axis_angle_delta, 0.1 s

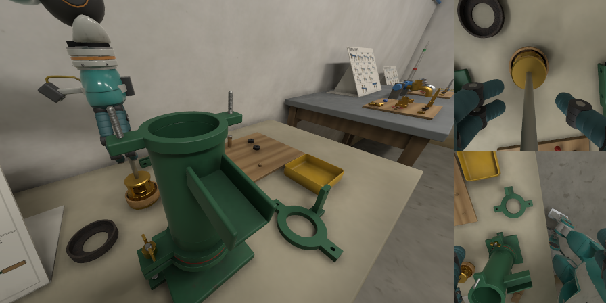R 360 -197 385, 0 1 -100, -88 -48 -1, 126, tips 0 -75 146, 12 74 147, -12 74 147. L 498 209 147, 2 -1 -100, 92 40 1, 50, tips 0 34 145, 12 -34 146, -12 -33 146. Base. Head 0 30. Camera 197 0 310, 87 0 -50, 0 -100 0

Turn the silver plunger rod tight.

right position: 0.2 0.0 0.1; thumb: 0.0 0.1 0.0; index: 0.0 0.0 0.0; middle: 0.0 0.0 0.0
left position: -0.2 0.2 -1.4; rotation: 0.04 0.04 -1.00 27.5; gripper: 5.1; thumb: 0.0 0.1 0.0; index: 0.0 0.0 0.0; middle: 0.0 0.0 0.0
base: 0.0 0.0 0.0
